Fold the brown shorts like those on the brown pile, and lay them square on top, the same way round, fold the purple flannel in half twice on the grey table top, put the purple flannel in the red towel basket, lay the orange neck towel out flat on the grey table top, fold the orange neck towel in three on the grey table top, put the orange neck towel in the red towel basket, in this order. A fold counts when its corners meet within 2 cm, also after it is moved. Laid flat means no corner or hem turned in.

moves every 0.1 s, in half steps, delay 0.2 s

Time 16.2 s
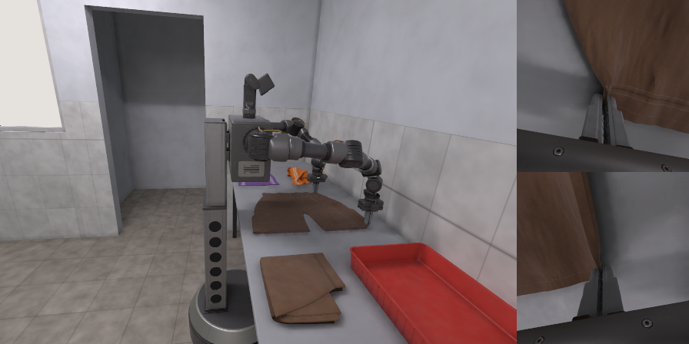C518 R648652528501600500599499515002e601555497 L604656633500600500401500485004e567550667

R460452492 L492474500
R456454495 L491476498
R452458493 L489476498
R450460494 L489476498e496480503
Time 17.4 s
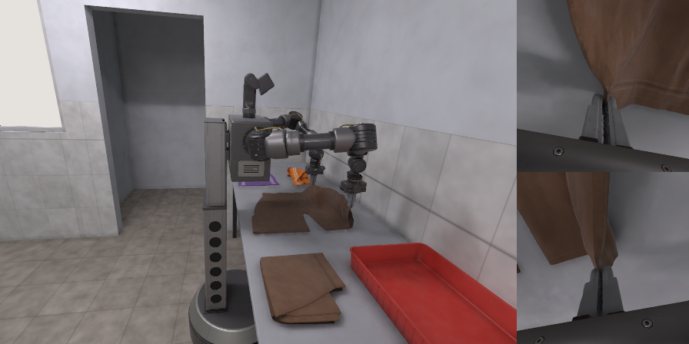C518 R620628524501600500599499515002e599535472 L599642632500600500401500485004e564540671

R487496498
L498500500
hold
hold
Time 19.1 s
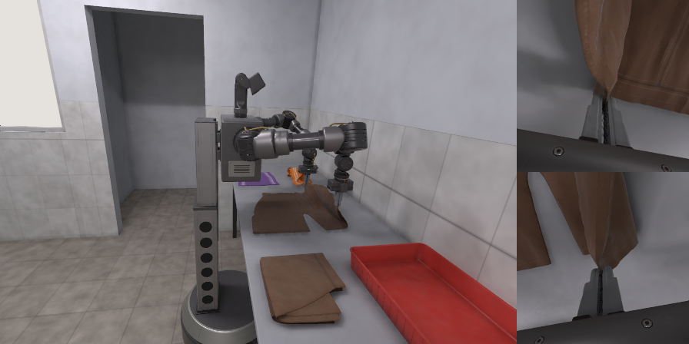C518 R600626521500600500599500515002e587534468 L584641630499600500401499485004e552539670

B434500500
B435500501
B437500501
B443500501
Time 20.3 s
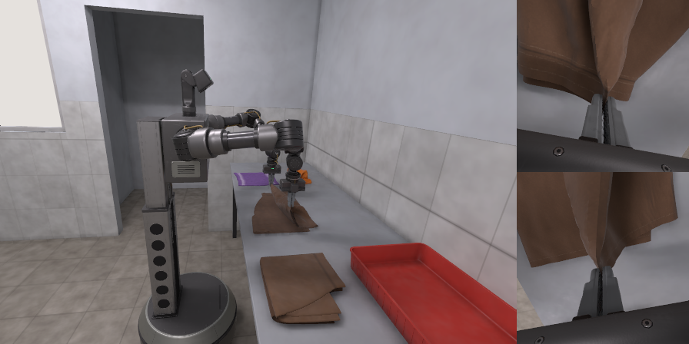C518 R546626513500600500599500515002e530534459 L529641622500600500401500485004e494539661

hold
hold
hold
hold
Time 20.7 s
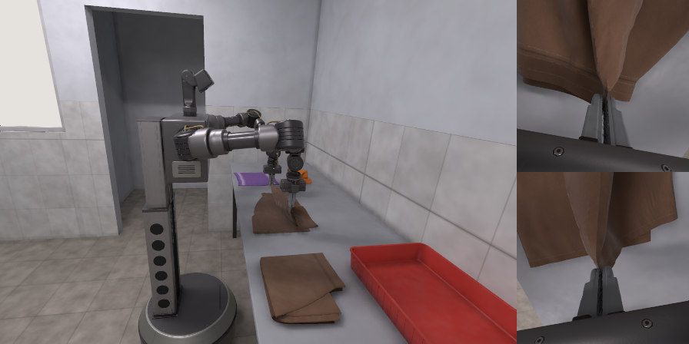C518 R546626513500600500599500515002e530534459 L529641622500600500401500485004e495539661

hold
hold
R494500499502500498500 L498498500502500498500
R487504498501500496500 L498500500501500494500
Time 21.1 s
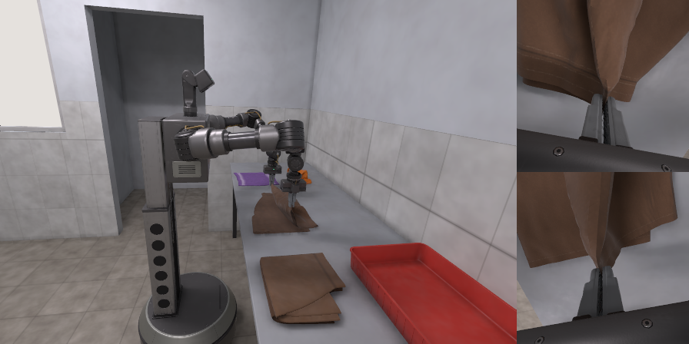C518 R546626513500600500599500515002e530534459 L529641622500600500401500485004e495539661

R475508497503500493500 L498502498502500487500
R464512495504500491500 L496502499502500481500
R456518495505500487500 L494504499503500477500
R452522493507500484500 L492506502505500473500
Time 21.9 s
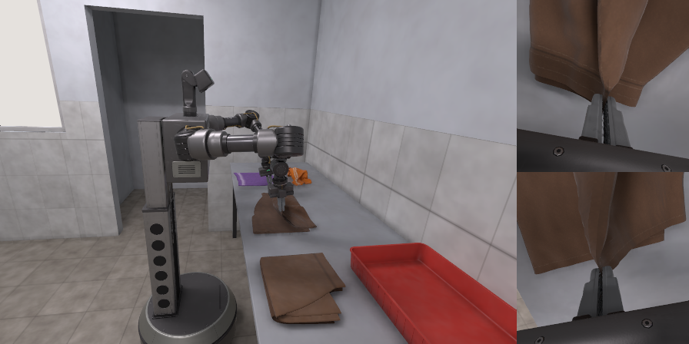C518 R534632511513599506598486515002e529538453 L527643622522597504404523485004e491541666

R456530495507502482500 L492512500503500473500
R458532494509500482500 L494512499503500477500
R458536494509500482500 L492516500504500479500
R462538493508500480500 L493518497504500479500
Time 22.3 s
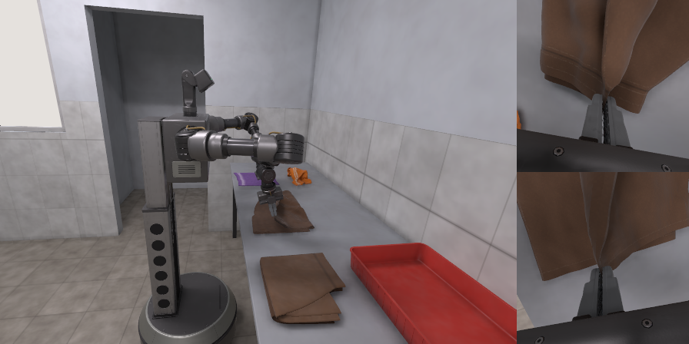C518 R525637510525596510596474513002e529544452 L526645622540591506410541486004e490546668

R462542493508500480500e508550541 L491522498502500479500e488552513
R464542495508500480500e510544561 L492522500502500481500e483558516
R467540497507500482500e511534575 L492524502502500481500e483556516
R473534497507500484500e510530588 L494520501503500483500
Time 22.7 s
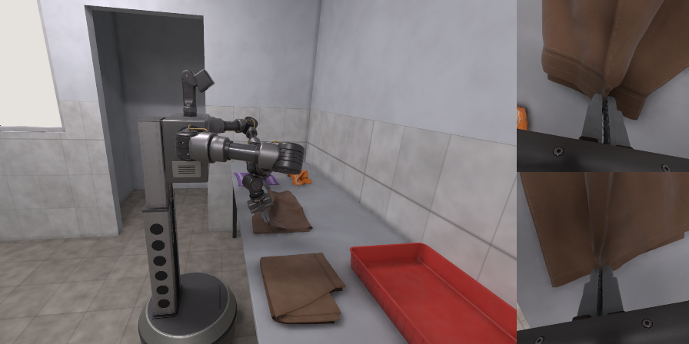C518 R517645509536592516592462511002e531553457 L525649621552585508416553487004e489553670

R481526498504500489500e509520584 L496516501502502487500
R489518498503500493500e502506569 L498508498
Re500498541 L498502500501500496500
R500502498500500498500
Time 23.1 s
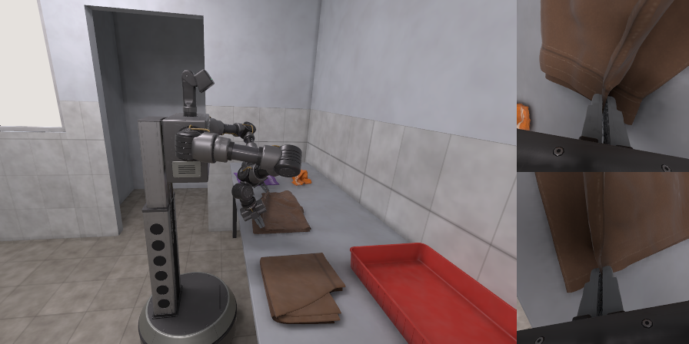C518 R513651508545587520588453509002e532560472 L524652622560580509421560488004e485561672

L500500498
hold
hold
hold
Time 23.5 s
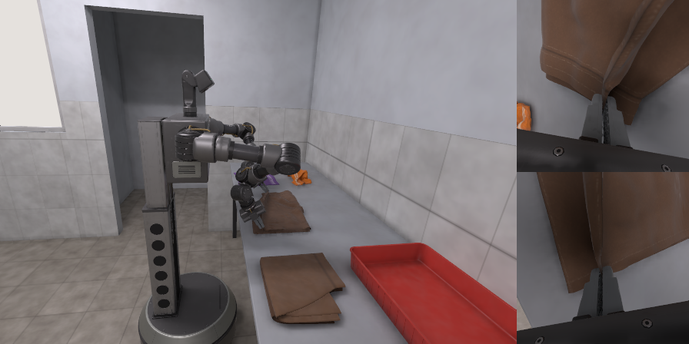C518 R512652508546587520587452510002e532559478 L524653621561579509422562488004e485563672

hold
R496504499 L498502500
R491506498 L496504499
R485510497500500502500 L494508499
R483512497 L492510500
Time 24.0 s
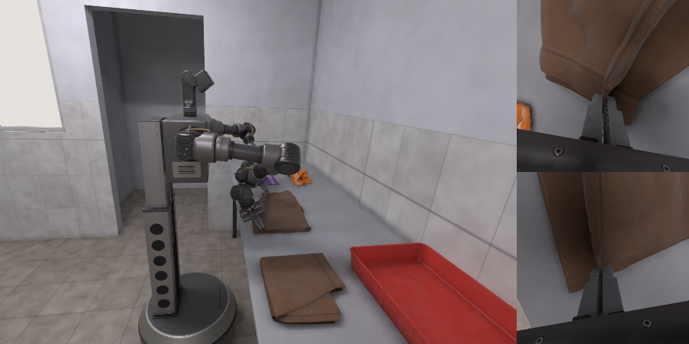C518 R512652508546587520587452509002e532559479 L524653621561579509422562488004e485563672

R483512495498500502500 L492508500
R487510496 L494506499
R493504497e501504514
R498502498e501504496
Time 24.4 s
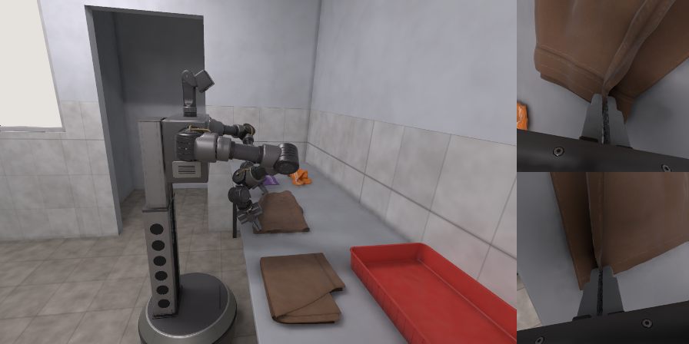C518 R509655507544587520588453510002e532561486 L522654621561579509422562488004e484564673

Re503502493
L500500498
hold
hold
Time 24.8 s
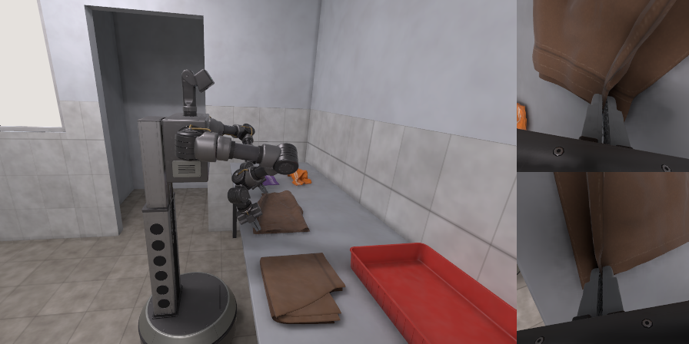C518 R508655507544587519588453510002e532562487 L522655621561579509422562488004e484565673

hold
hold
R504498499500500500510 L504496499500500500510
R508496500500500500522 L508494500500500500521
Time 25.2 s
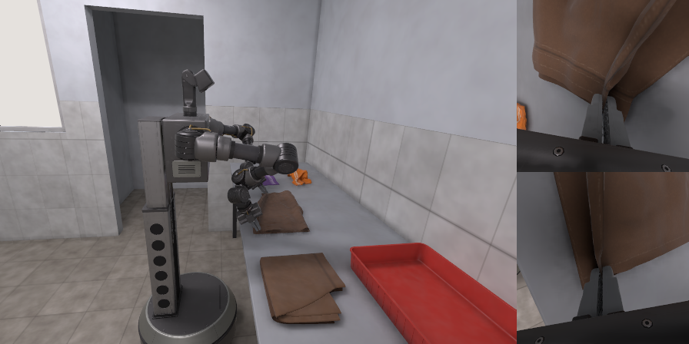C518 R508655507544588519588453510002e532561488 L522655621561579509422562488004e484565673

R513494502 L511492502
R510494500 L510492500
R508494500 L506494501
hold
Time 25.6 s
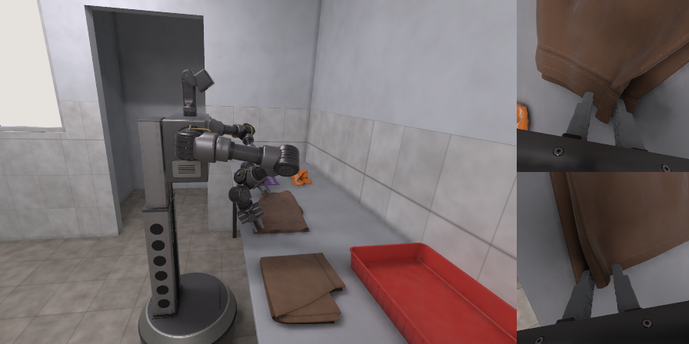C518 R510654507544588519588453510024e532562481 L523654621561579509422561488025e484564673

L500498502
hold
hold
hold
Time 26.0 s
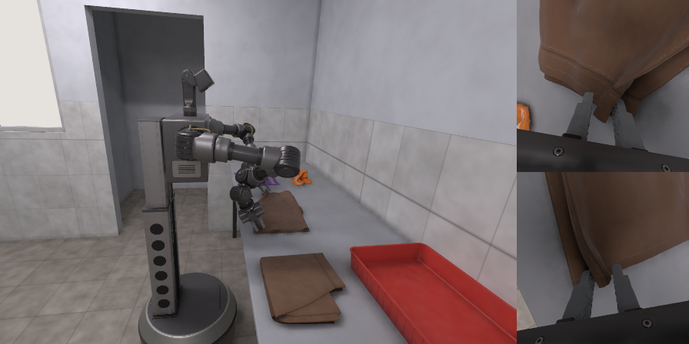C518 R511654508544588519588453510024e532562476 L524653621561579509422562488025e484563673

R498496498 L498496498
R494490499 L494490499
R491478498e503458583 L489480498
R491474498e499446586 L485474499
R495480497e497454558 L488478500e514480489
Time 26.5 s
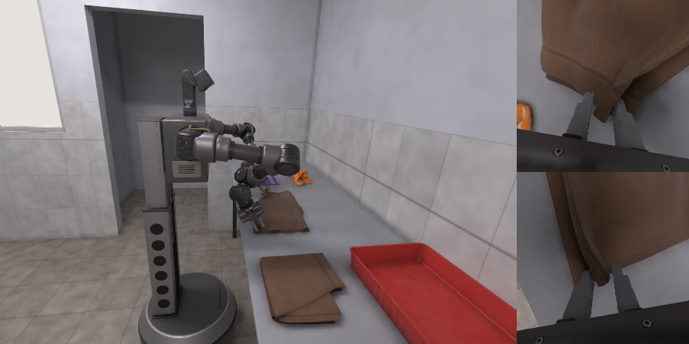C518 R510653507544588519588453510024e532560480 L523652621561579509422562488025e485563673

Re498480523 Le509488494
Re501498504
Re500500500
Re502502500
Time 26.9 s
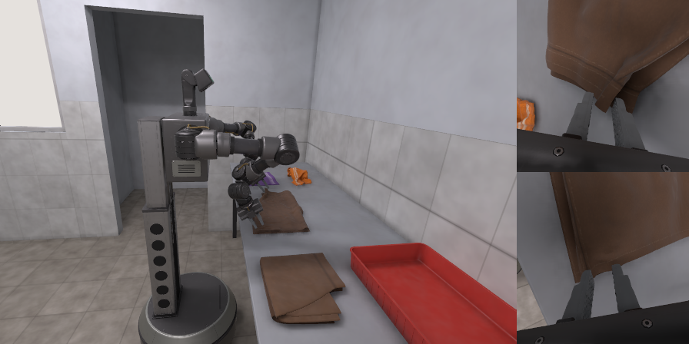C518 R509649507544588519588453510024e532553491 L521649621561579509422562488025e486559671

Re502502500
Re502500500
hold
hold
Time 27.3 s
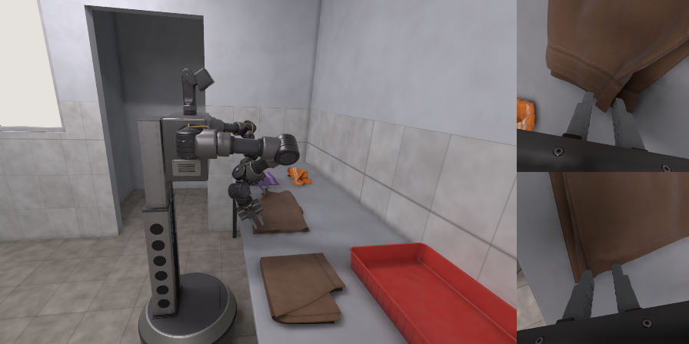C518 R509650507544588519588453510024e532553491 L521649621561579509422562488025e486559672

R500500500500500502500 L496502499
R502498500499500504500 L491504498
R505494495496500509500 L485506495
R507490494494500511500 L478508494
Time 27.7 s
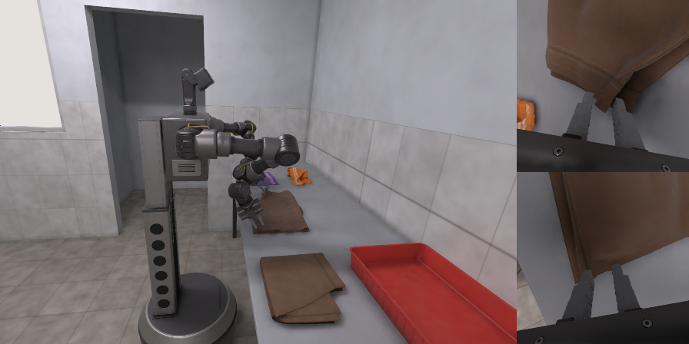C518 R509649507544588519588454510024e532553489 L521649621561579509422562488025e486559672

R510484498495502515500 L468508494
R513480504495504517500e493476416 L462510495
R520474510496508521500 L458510496
R525472513496510521500 L458508494500500502500e528520466
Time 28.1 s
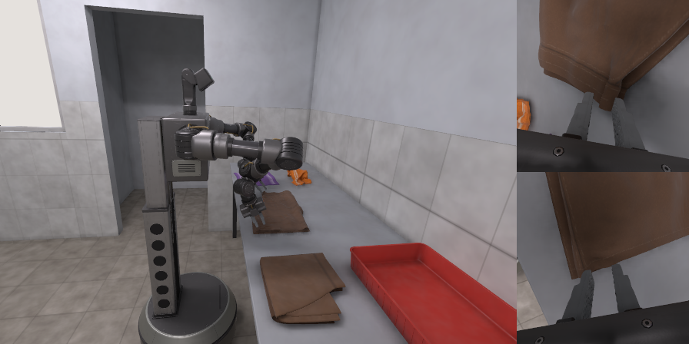C518 R511647506537592516592462511024e533552470 L516650620561579509422562488025e487561670

R528470519496514521500 L468502494502504508500e518510478
R529468525496516519500 L483494497503508514500e500492502
R531464534495518515500 L493482504505512524500e493462518
R531466543495518513500 L496468503504514530500e495440517
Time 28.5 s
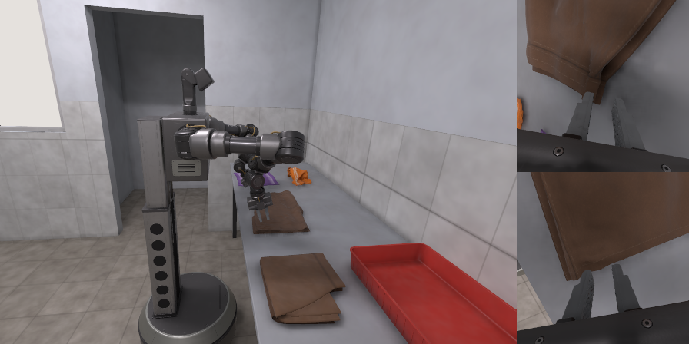C518 R516642509524596510597475504024e531544461 L509651619559581508420559490025e490564666

R530468547494518511500 L502456502504516530500e495428515
R529474543494516511500 L506452501503514526500
R521480534495512507500 L508460500504510520500
R513486522499508504500 L506472501503506514500
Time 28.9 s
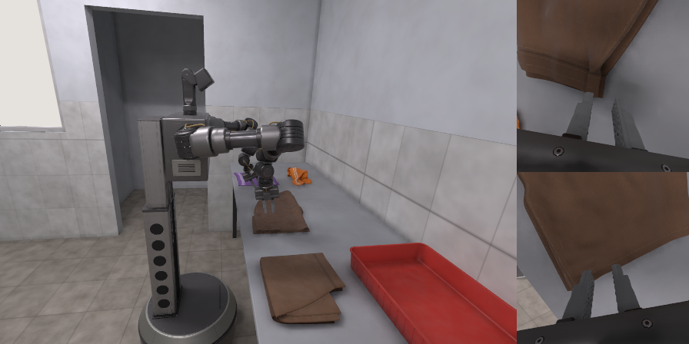C518 R522636517516599504598484493024e531535466 L509645619544590506410544500025e489555669

R506492511
L500494500
R500500500500500500500
R500500500
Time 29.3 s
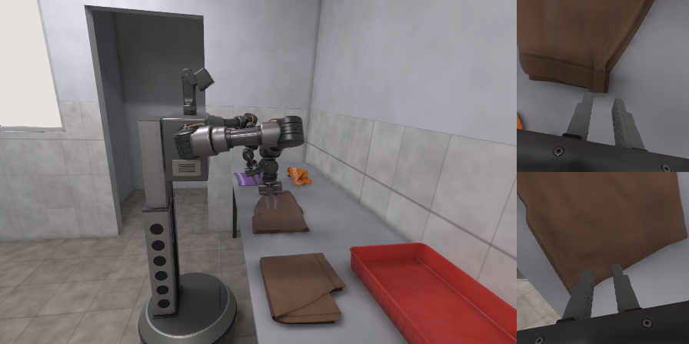C518 R524633521513599502598487489024e531532471 L510640620537593506407536504025e489547670

hold
L508502500
L523504502498496500500
L546510505496492503500
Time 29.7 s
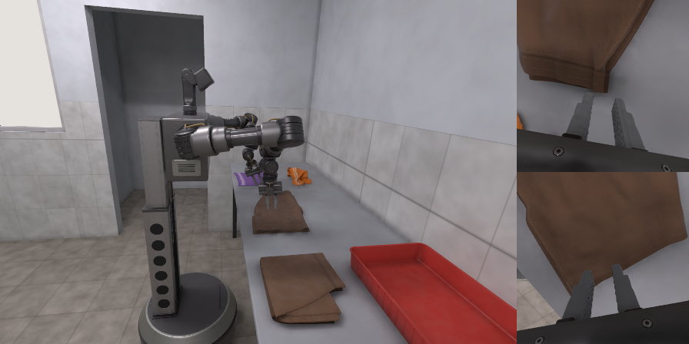C518 R524633521513599502598487489024e531532471 L510640620537593506407537504025e489546670

L569518508493486506500
L577526509491482508500
L567530507491480508500
L546536503493484506500
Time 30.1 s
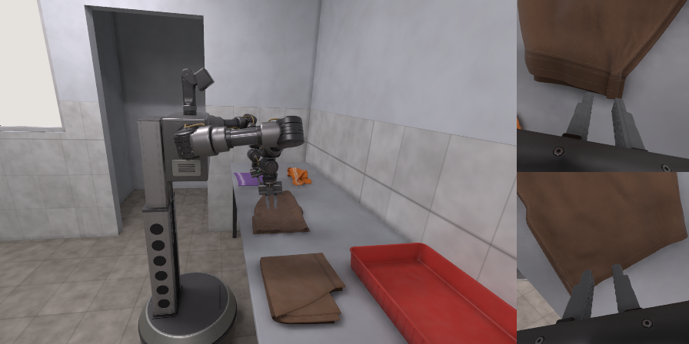C518 R524633521514599502598487489024e531532471 L520643621534594505406534496025e488548671

L525544501496490503500e509526492
L511548502e505532493
L504544501e503528495
L500534500e500522500
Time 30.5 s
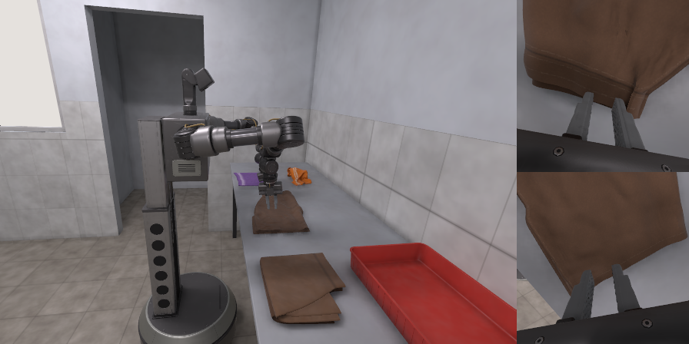C518 R524633521513599502598487489024e531532471 L528651621530595505406530486025e489553669

L492518500
L483506497
L477500497
L473500495
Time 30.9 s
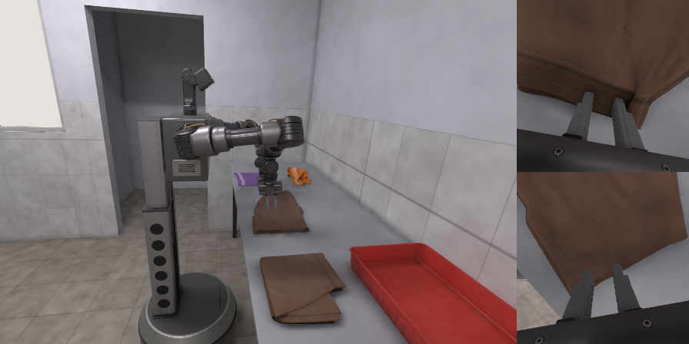C518 R524633521513599502598487489024e531532471 L528656622530595505406530486025e489557668

L471500496
L473500497
L475500497
L475498497
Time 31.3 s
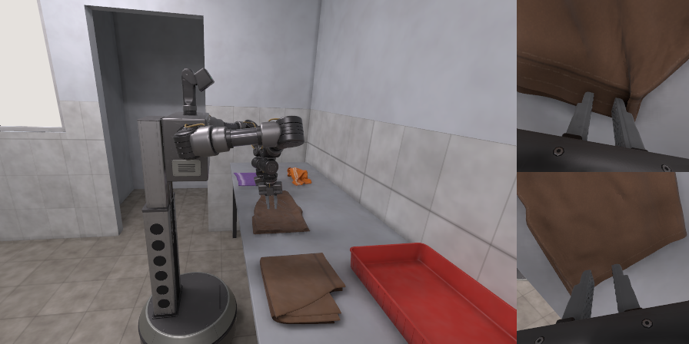C518 R524633521513599502598487489024e531532471 L523656621530595505406531486025e489558669

L477498497
L477488497
L479474498
L482454500
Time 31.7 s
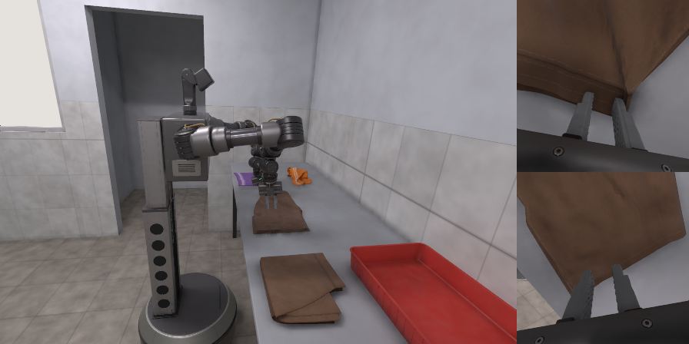C518 R524633521513599502598487489024e531532471 L518656620530595505406531486025e488558670

L482438500e503448505
L484438499
L488452500
L494472499
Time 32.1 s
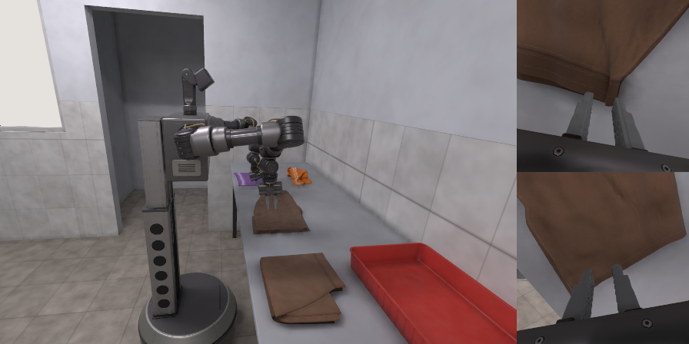C518 R524633521513599502598487489024e531532471 L514646620530595504406531486025e488552671

L498488500
hold
hold
hold
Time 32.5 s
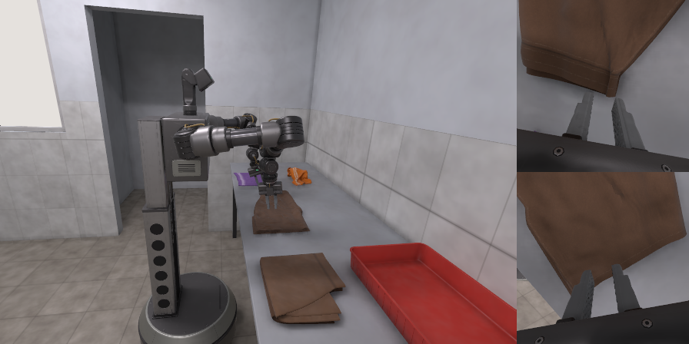C518 R524633521513599502598487489024e531532471 L513641620530595505406530486025e488547671

hold
B500500505
B501500513
B502500524
L498500502 B503500534
R501500504 B503500543
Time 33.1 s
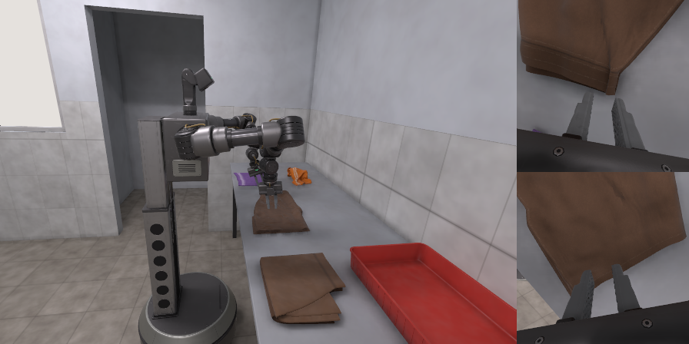C518 R525633523513599503599487490024e533532473 L512641621530595505406530485025e486547672

B503500550
L498500502 B504500557
B505500565
B505500571
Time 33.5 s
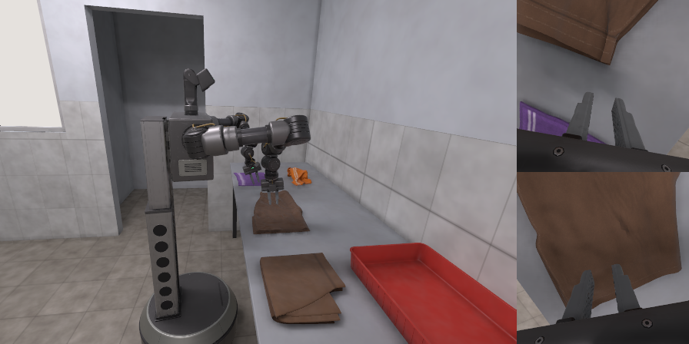C518 R527633537513599504599487502024e541532488 L503641633529595509408530474025e471547680

R498500502 B505500576
B506500579
L498498500 B506501582
L498498500500498500500 B506501583
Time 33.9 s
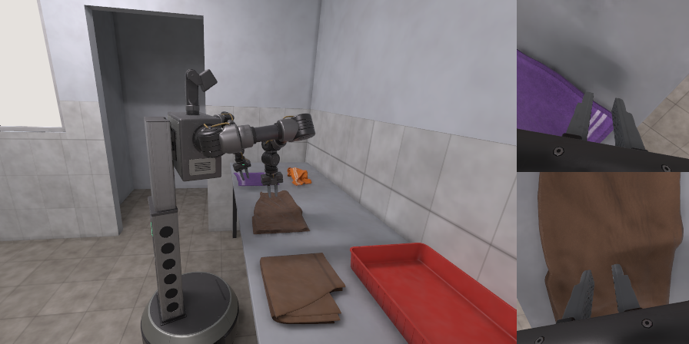C518 R527633561512599507597487522024e550532516 L484641651527595514416530456025e443547690

R500500500 B506501584
B506501582
B506501580
B505501577
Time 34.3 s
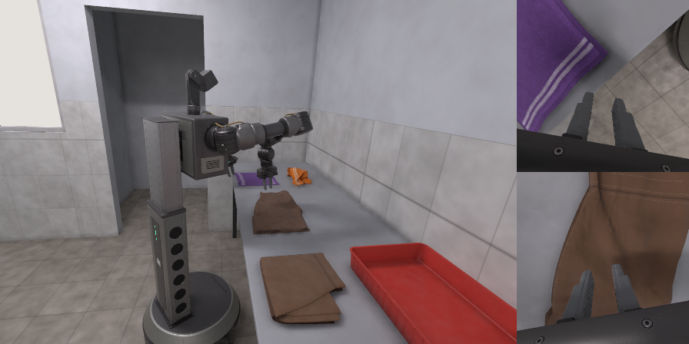C518 R521633590510599509589487545024e554532551 L457641666522595520429530436025e408547694

B505501574
L500500498 B505501567
B505500561
L502500500 B504500553
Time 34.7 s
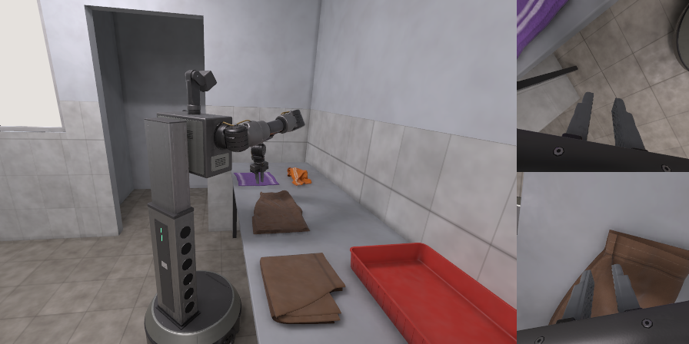C518 R508633614507599511576487564024e550532584 L429641673517595525446530422025e375547690

B503500546
R502500498 B502500538
B502500528
B501500519
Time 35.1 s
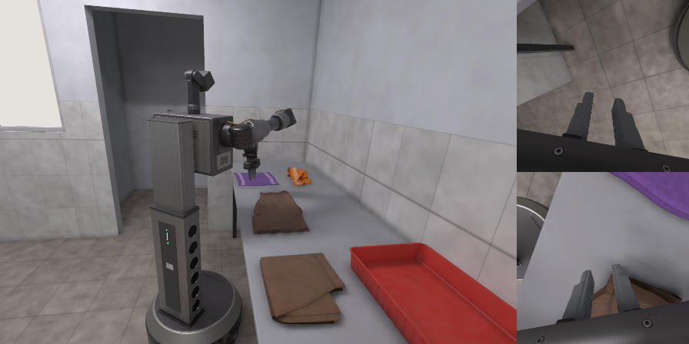C518 R497633629506599512565487575024e542532607 L409641675513595527459530414025e353547682

R504500499 L504500499500502500500
R504500497 B501500497
B505500483
B509500469
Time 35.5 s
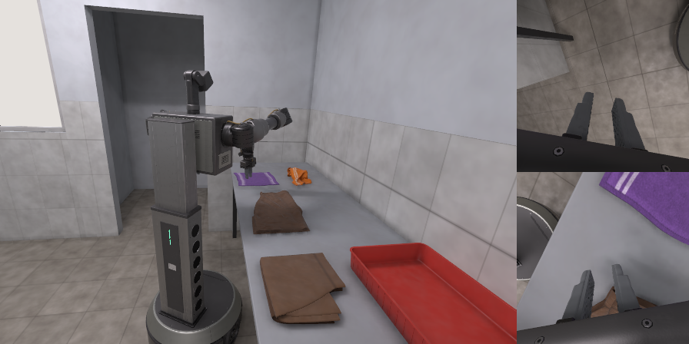C518 R492633634505599513560487579024e539532615 L401641675511595528464530412025e345547679

R504500501 L505500503 B512500455
L507500503 B515499444
B518499434
R504500497 B520499429
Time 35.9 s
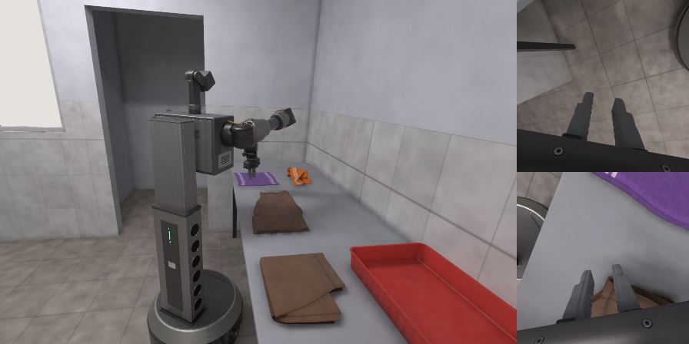C518 R500633631506599512566487574024e545532608 L412641678514595527457530415025e356547687

L502500498 B522499425
B522499422
B522499422
B520499426
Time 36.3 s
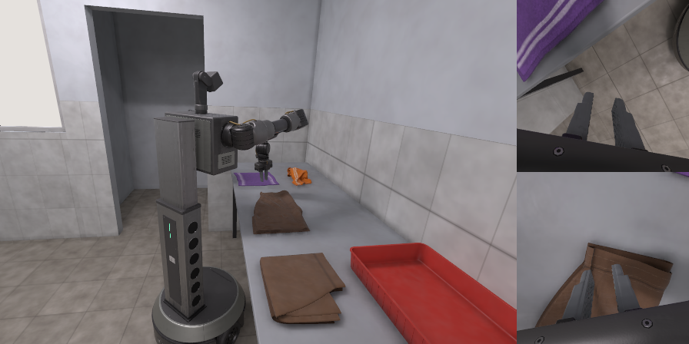C518 R520633620508599511579487559024e559532588 L444641684519595524441530425025e390547704

R500500498 L500498498 B519499432
B516499441
B513499452
B510500465
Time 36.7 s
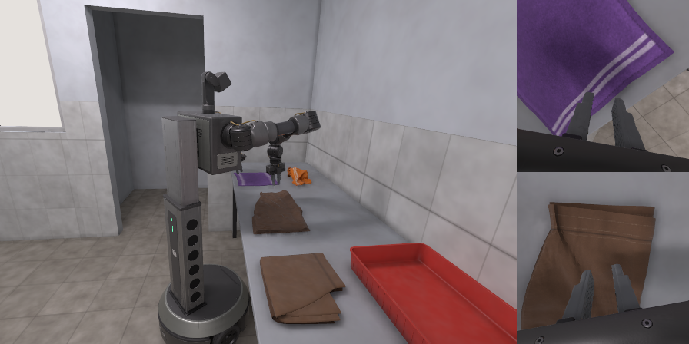C518 R537633604510599509590487541024e569532565 L477641683523595519426530440025e429547714

R496498501 L496500501 B506500480
R496498503 B502500493
L494500501
hold
